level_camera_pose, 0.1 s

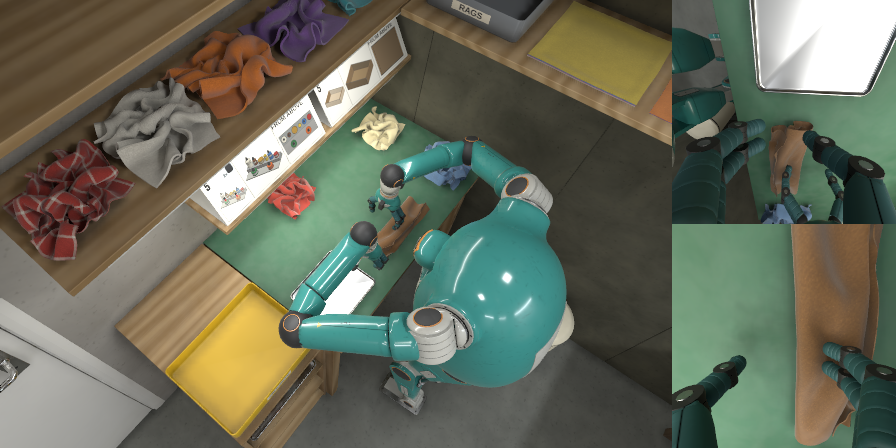R 188 1389 853, 0 100 -1, 79 -1 -62, 84, tips 0 -51 146, 12 50 147, -12 50 147. L 126 1317 662, 16 97 20, -78 0 62, 40, tips 0 29 146, 12 -28 147, -12 -28 147. Base. Camera 1422, 1 86 51, 100 -1 0
R547847463500600499579499438084t500500500i500500500m500500500 L531829415516597520422500562040t500500500i500500500m500500500 B500500500

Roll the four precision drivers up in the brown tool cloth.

R548848462500600499579499439084 L532829415
